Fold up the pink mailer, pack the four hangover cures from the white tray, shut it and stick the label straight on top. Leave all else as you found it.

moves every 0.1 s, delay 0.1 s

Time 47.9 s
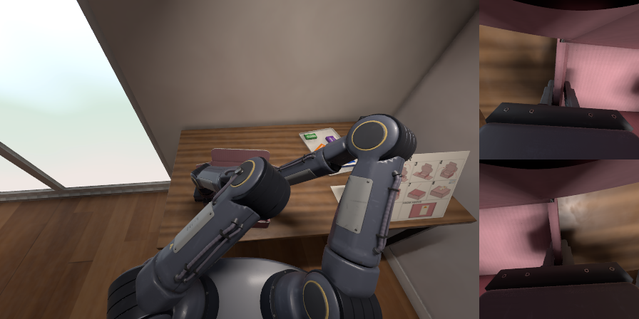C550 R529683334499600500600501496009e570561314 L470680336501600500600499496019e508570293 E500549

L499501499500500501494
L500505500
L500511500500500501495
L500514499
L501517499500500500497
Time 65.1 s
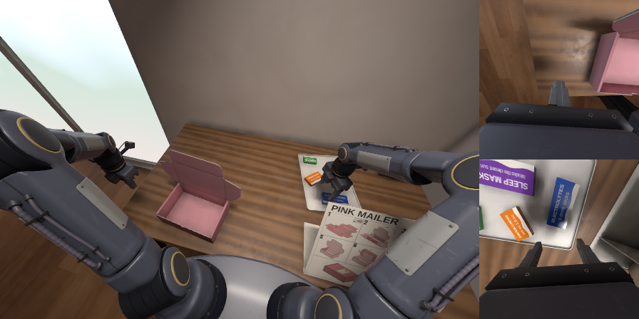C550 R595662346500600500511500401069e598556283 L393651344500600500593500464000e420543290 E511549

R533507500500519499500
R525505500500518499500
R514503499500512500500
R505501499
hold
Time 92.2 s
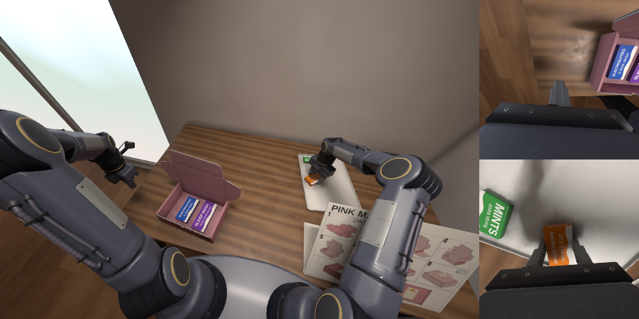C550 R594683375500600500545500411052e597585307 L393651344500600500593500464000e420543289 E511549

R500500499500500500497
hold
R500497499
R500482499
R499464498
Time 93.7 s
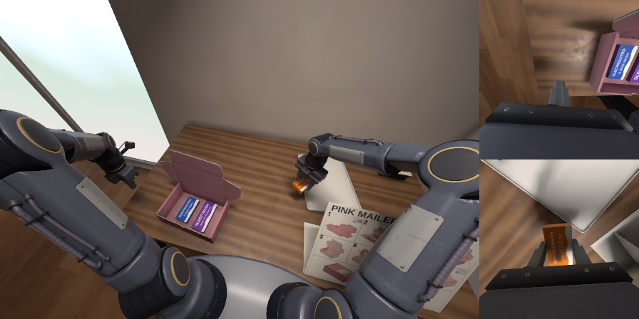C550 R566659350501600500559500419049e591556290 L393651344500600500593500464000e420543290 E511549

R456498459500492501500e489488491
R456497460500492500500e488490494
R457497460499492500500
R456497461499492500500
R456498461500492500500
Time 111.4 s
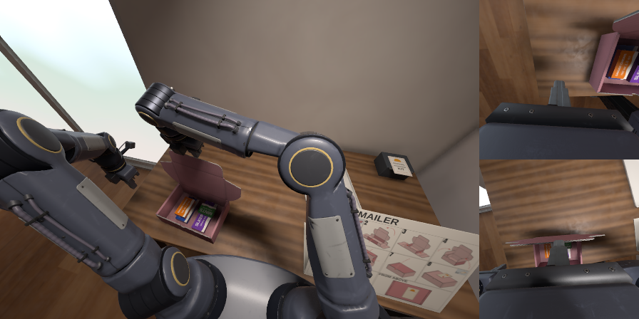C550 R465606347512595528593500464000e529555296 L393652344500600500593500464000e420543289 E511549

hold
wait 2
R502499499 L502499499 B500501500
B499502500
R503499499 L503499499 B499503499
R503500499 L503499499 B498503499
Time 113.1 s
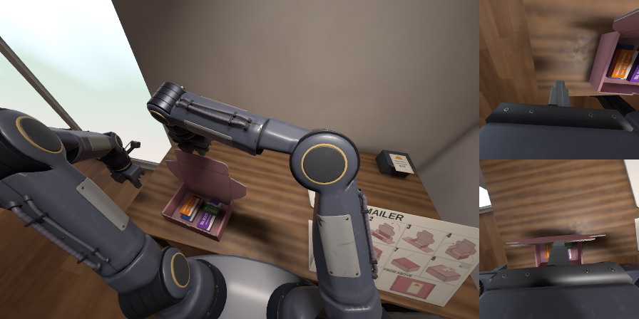C550 R470606349511595529593500464000e534554297 L398652345500600500593500464000e422542289 E511549

R508500501 L509500500 B495510497
R508499501 L508499500 B495510497
R510499502 L510499501 B495511497
R510499502500499500500 L510499500500499500500 B495511497
R511499501 L510499500 B494511497
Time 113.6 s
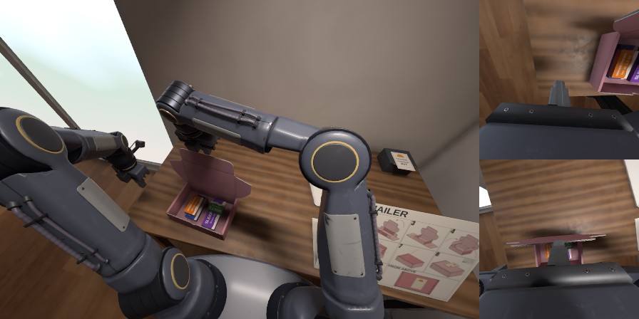C550 R475606350511595529594500466000e538552297 L403652346500600500594500466000e423542289 E511549

R511499502 L511499500 B494511497
R511499502 L511499500501499500500 B493512497
R511499502500499500500 L511499501 B493513496
R512500503 L512499501500499500500 B493513496
R512499502500499500500 L512499501 B494513496
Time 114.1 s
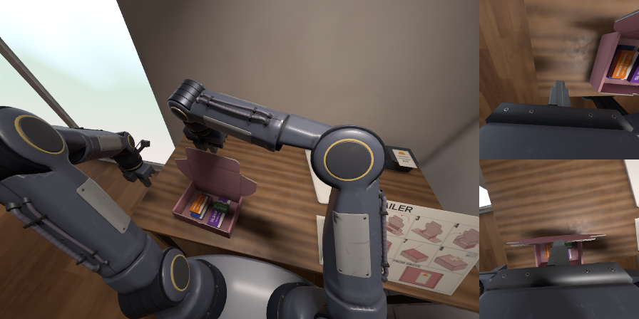C550 R480606352510595529594500467000e543551296 L408652346500600500594500467000e424541289 E511549

R513499503 L513499501 B493514496
R512499503500499500500 L513499501500499500500 B493514496
R512500503 L512499500 B492515496
R513499503 L513499501 B492515496
R514499503501499500500 L514499501500499500500 B492515496
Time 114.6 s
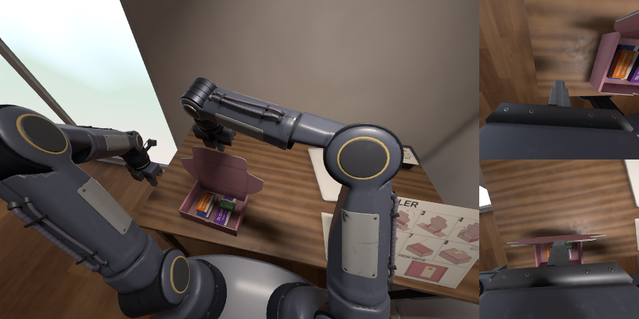C550 R486606354510595529595500468000e547550296 L414652347500600500595500468000e425541289 E511549

R514499503 L514499501 B492515496
R514499503500499500500 L514499501 B492515496
R514499504e511502502 L514499502500499500500 B492516495
R514499503500499500500 L514499502 B492516495
R514500504 L514499502 B492517495
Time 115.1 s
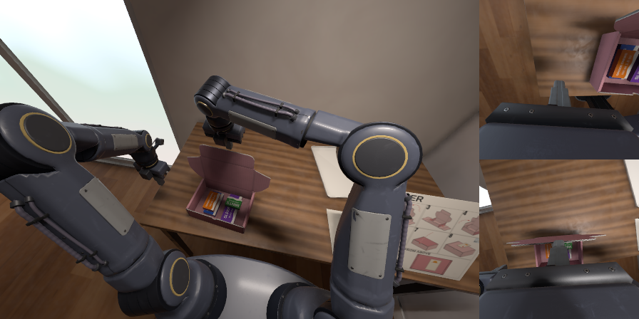C550 R492606356509595529595500469000e552550296 L421652349500600500595500470000e427541290 E511549

R514499503500499500500 L514499501501499500500 B492517496
R514499504500499500500 L514499501 B491517495
R514499504 L514499502500499500500 B491516495
R515499504500499500500 L515499502500499500500 B491516495
R514499504 L515499502500499500500 B492516496
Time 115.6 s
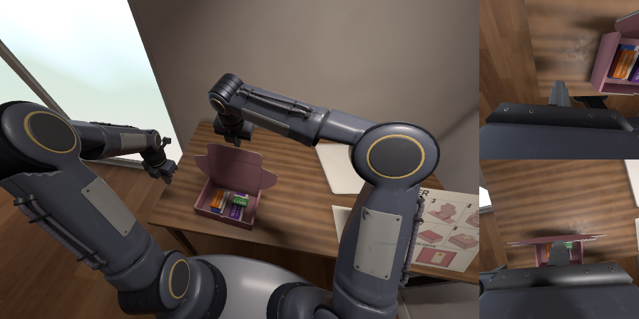C550 R499606359509595530596500471000e557549296 L428651350500600500596500471000e428541291 E511549

R514499504500499500500 L515499502500499500500 B492517496
R513499504 L514499502500499500500 B492517495
R515499504500499500500 L514499502 B491517495
R514499504 L514499502500499500500 B491516495
R514499504500499500500 L514499502 B491516496
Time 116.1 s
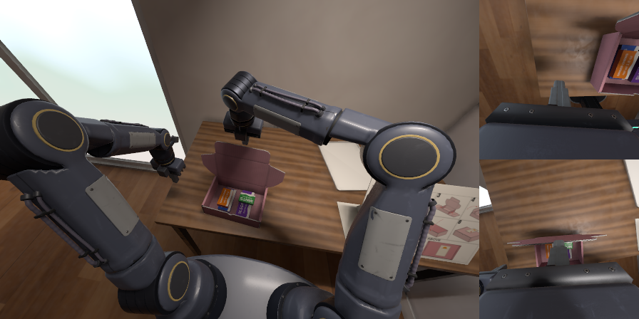C550 R506606361509595529596500473000e562549295 L435652351500600500596500473000e430541293 E511549

R514500504 L514499502500499500500 B492516496
R514500504501499500500 L513499502 B492516496
R514499504 L514499502500499500500 B492516495
R513499504500499500500 L514499502 B492515495
R512499504500499500500 L513499502501499500500 B492515496
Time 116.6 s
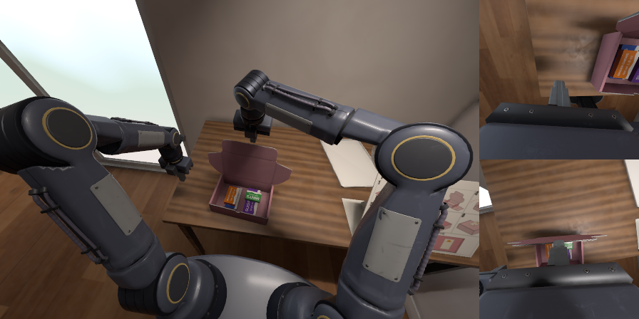C550 R512606364508595530597500474000e566549294 L442651353500600500597500474000e432541295 E511549

R513500504500499500500 L513499502 B492515496
R512499503500499500500 L513499501500499500500 B492515496
R512499504 L512499502 B493514496
R513499505500499501500 L513499503500499500500 B493514496
R512499504 L512499502 B493514496
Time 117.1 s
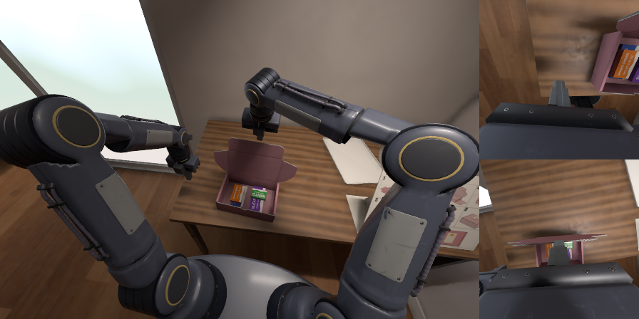C550 R519606367508595530597500476000e569549293 L448651355500600500597500476000e434541297 E511549

R512499503500499500500e508503501 L512499502500499500500 B493514496
R510499503 L511499502 B493513496
R511500504 L511499502 B493513496
R511500504 L511500502500499500500 B493513496
R509498503501499500500 L510499501 B494512497
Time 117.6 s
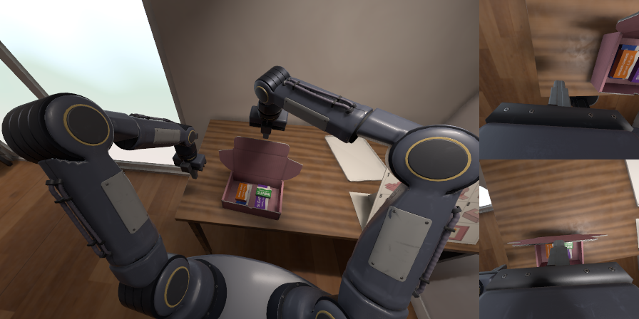C550 R524606370507595530597500477000e572550293 L453651356500600500597500477000e436542299 E511549

R509499503 L510499502 B494511497
R510499503500499500500 L510499502 B494511497
R509500502 L509500501500499500500 B494511497
R508499502 L508499501 B495510497
R508499502 L508499501 B495510497
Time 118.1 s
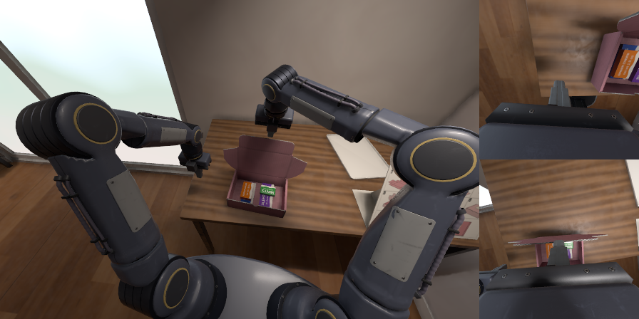C550 R529606372507595530598500479000e574550293 L459651358500600499598500479000e438542301 E511549

R508499502500499500500 L507499501 B496509498
R508500502 L507499501501499500500 B496508498
R506499502 L506499501 B496507498
R506499502 L507500500 B496507498
R505499501 L506499500 B496507498
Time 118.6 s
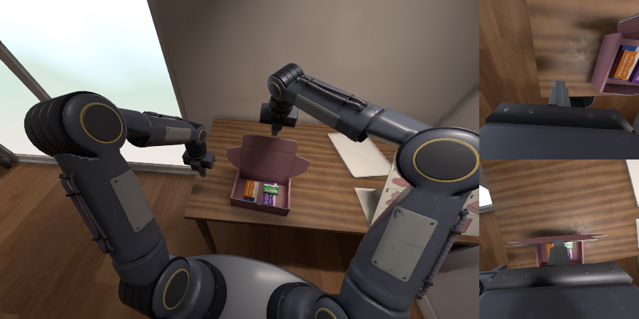C550 R532606373506595530598500479000e575551293 L461651358500600500598500480000e439542302 E511549

R505500501 L505499501 B497506498
R505500501 L505499501 B497506498
R505499501 L504500500 B498505499
R504499500500499500500 L504499500 B498504499
R503499500 L503499500500499500500 B498503499
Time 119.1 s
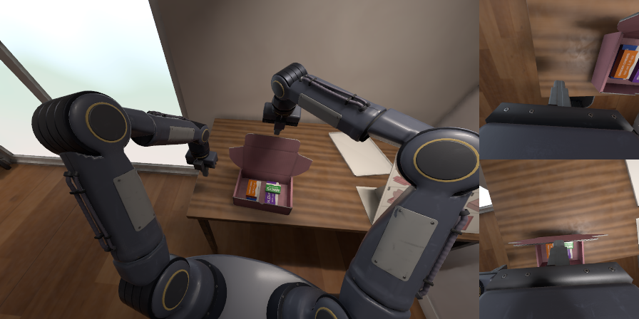C550 R534606374506595530598500480000e576551293 L464652359500600500598500480000e441543303 E511549

L503499500 B498503499
R502499500
L501499499 B499502500
hold
L501499499
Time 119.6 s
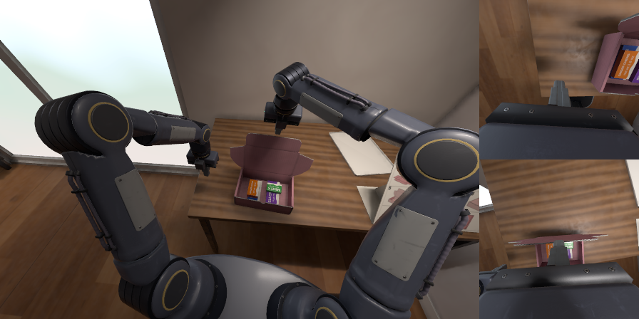C550 R535606375506595530598500480000e576551293 L465651359500600500598500480000e441543303 E511549

hold
hold
hold
R500507499 L504494510498502494500
R501514500 L508489522495505488500
R501516501 L511485532494506485500
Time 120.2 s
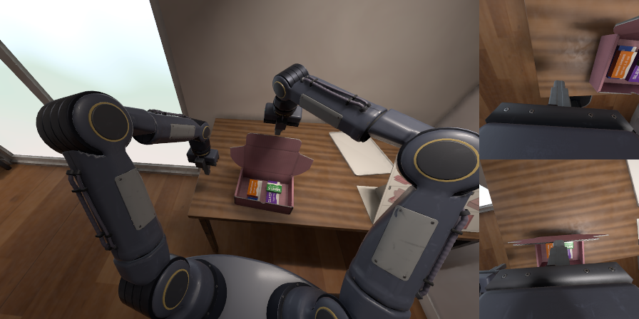C550 R535609375506595530598500480000e576552293 L466649364508600497597492478000e439545306 E511549

R500511500 L512485534494506485500
R500505496 L513483535494506485500
R499503492 L513483534494506485500
R497504484 L515484533494506485500
R496505475 L519486533494506485500
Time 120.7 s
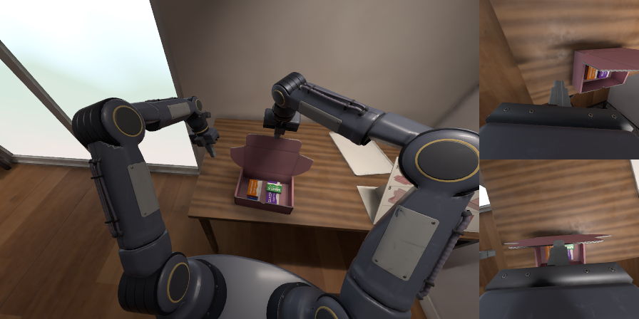C550 R535611374506595531598500480000e577552293 L472642380530594485590467471000e437554317 E511549

R494507469 L526489529494506485500
R494510468 L532492523495506485500
R495512470 L537495517495506485500
R495514473 L539498511494505485500
R496518477 L541500506494505485500
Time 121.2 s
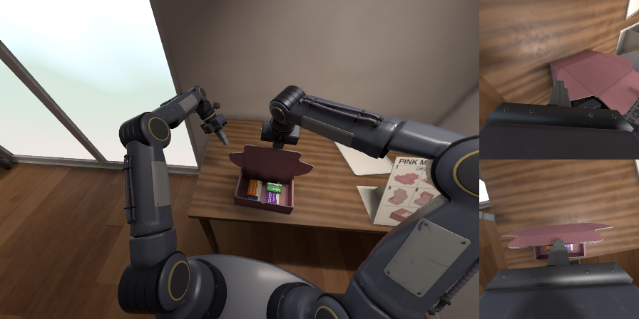C550 R532614360506595531598500480000e579546284 L487638393551581471574441466000e441573334 E511549

R496523479e504500497 L541501501494505485500
R497527484 L541502496494506485500
R499529491 L540503491494506486500
R500528496 L539503487496504489500
R501527501500500500500 L538502485498502492500
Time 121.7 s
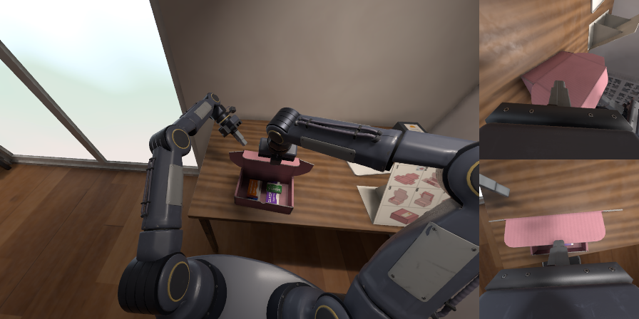C550 R530624352506595530598500480000e580545281 L508639391566561457552421468000e449589342 E511549

R502524508504500499500 L538502484499501496500
R504523514508500498500 L539503483
R505521519512500498500 L538503483
R505519522513500497500 L535503482
R505518524514500497500 L526502481
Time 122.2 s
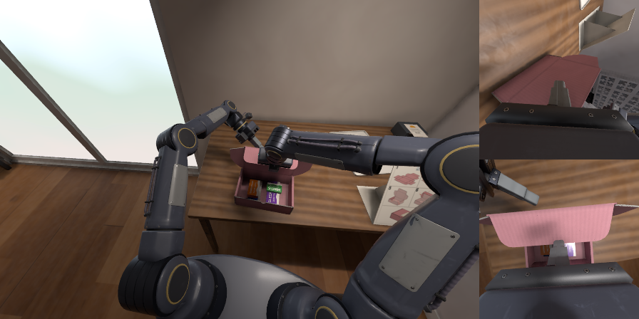C550 R532636358508591542598500480000e579547286 L528641384568557455548418468000e454588341 E511549

R505516525514500497500e492507514 L516501482
R505513523513500498500 L506500488
R504510520511500498500 L502500494
R502504515
R501501506
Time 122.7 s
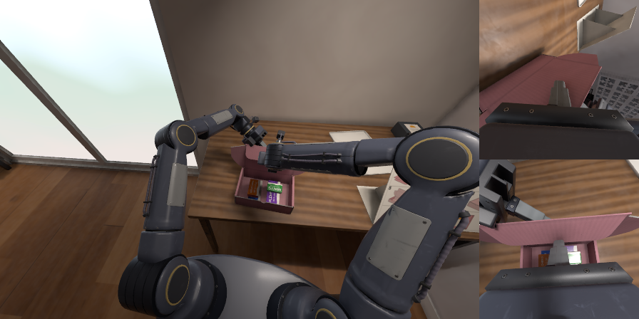C550 R534643369512580559598500480000e574550291 L534641378569558455548418468000e455584340 E511549

R499498489501497499500
R496497474500493499500
R494496465499488499500
R497496463497484499500 L498500500
R505496464497481498500 L493499509
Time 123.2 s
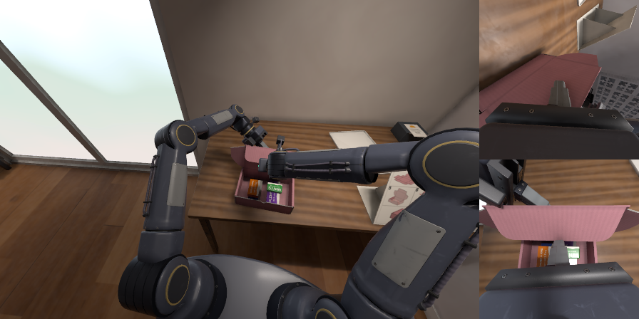C550 R532642360506580560600499492000e575547287 L534641378568557455548418468000e455584340 E511549

R514495469497481498500 L486499517501501500500
R524495476497481498500 L479499520505505500500
R530496483497481498500 L476498517510509500500
R534496488497481498500 L474497513513511500500
R534497491497482498500 L473497509514511500500
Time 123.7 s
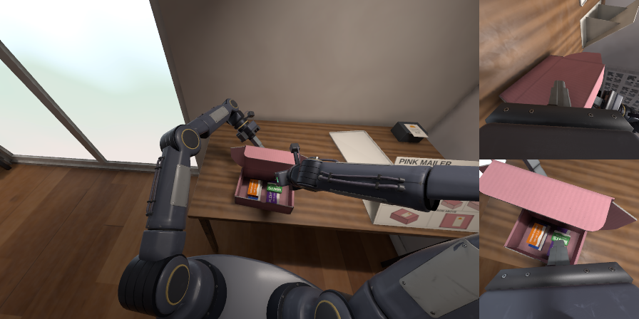C550 R543640348489583555596496526000e586542269 L525641386565562455545422457000e456589342 E511549

R533496493497482498500 L472497508514511500500
R534497493497481498510e535516481 L471497507514512500500
R536497492497481498500e537519482 L471497507515512500500
R537497492498481498521 L471497507515512500507
R536496492498480498500 L470497507515512500500
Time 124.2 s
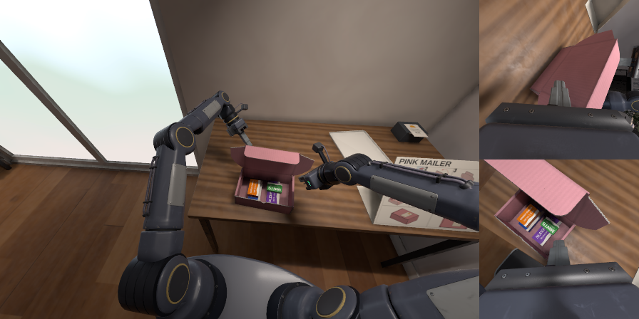C550 R560638344475586545583495555006e601547257 L510640391556573460533436430000e453587341 E511549

R535497493497480498518 L470498507514512500515
R535498499497481498500 L470497508515512501500
R533499508497481498511 L470497508515513501510
R527500519498481498500 L470497506515513500500
R518502528498481498500 L469497505515512500510
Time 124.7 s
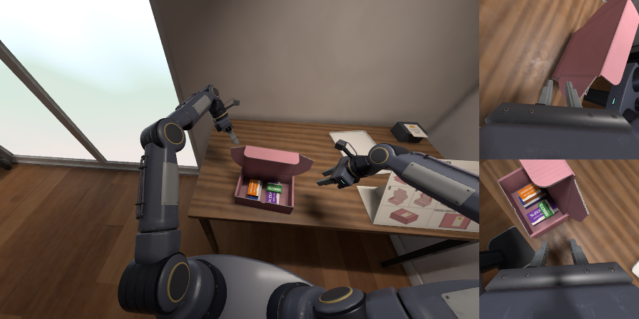C550 R579637346464589529557496582042e618562256 L493639395547583470513460409025e445580338 E511549

R510503533497480498500 L470497500515512500500
R506503533497481497500 L472499492515512500509
R504503530497481497500 L479500482515513500500
R503502523498482498500 L486500476515512500500
R502501515499486499500 L493500475515513500500
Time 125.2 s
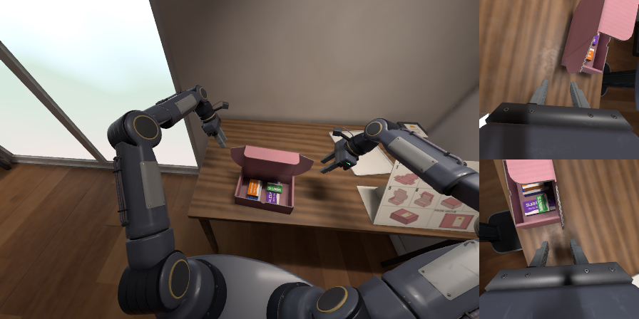C550 R583639361460591512528500596042e620575274 L482639391542589482494483402044e436570330 E511549

R501500505500494499500 L496501479514512500500
R500499500 L499500486510509500500
hold
hold
hold
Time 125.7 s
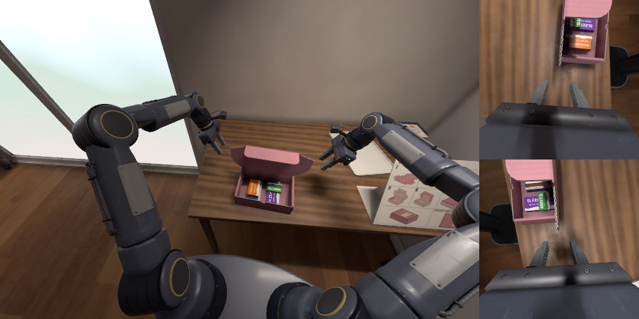C550 R584639364460591508520500598042e618579282 L481639385540591492480500402044e429560320 E511549

L499500499500500500500
hold
hold
R499499498
hold
R499499499
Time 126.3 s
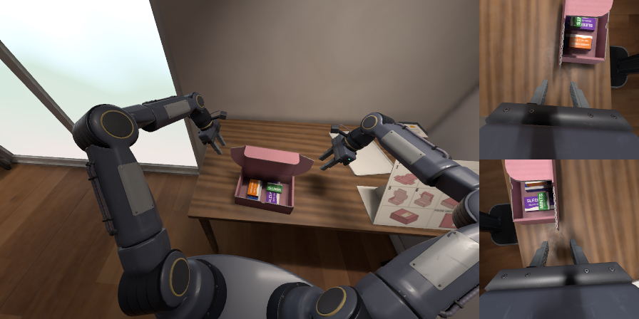C550 R583639364460591508520500598042e618578281 L480639385540591492480500402044e429560320 E511549

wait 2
L500499499
R500499501 L500499501 B498500500
R500499503 L501499503 B496500500
R501499505 L501499505 B494500500
R502499507e498508510 L501499507 B492500500
R502500510e497510512 L502500510 B489500500
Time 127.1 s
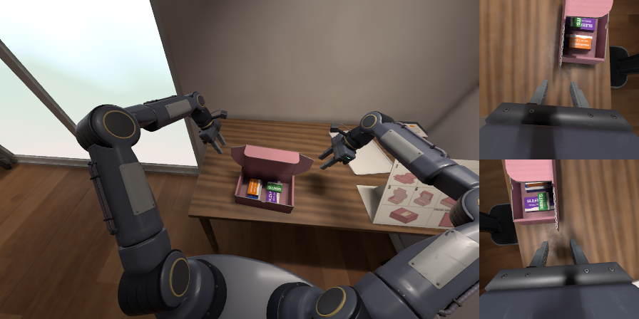C550 R583639365460591508520500598042e618579282 L481639386540591492480500402044e430561321 E511549

R502500511 L503500511 B487500500
R502499512 L503499512 B486500500
R503499513 L502499513 B485500500
R503499515 L502500515 B484501500
R503500515 L503499515 B483501500
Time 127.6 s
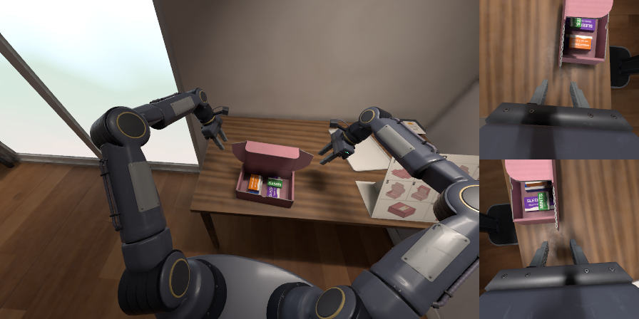C550 R585639371460591508520500598042e616582288 L482639392540591491480500402044e433565326 E511549

R502499514 L503499514 B484500500
R502500514 L503500514 B484500501
R503499513 L503499513 B485500501
R502500513 L502499513 B486500500
R502499511 L502499511 B487500500
